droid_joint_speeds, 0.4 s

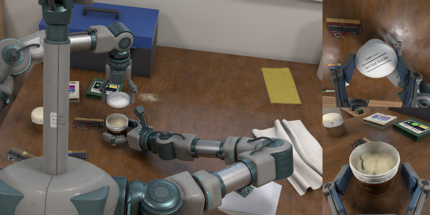R joints -67 118 65 129 -12 -17 -85, 549 -95 774, 61 74 -30, 77 -64 0, 88. L joints 142 -6 -116 63 133 -82 60, 567 -97 880, 0 -1 -100, 3 -100 1, 73. Torso joints 123. Camera -733 -198 1878, 79 -2 -62, 3 -100 7

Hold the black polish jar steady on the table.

[0.00, -0.01, 0.00, 0.00, -0.04, 0.00, 0.02, 0.49, 0.00, 0.00, 0.00, 0.00, 0.00, 0.00, 0.00, 0.35, 0.000]
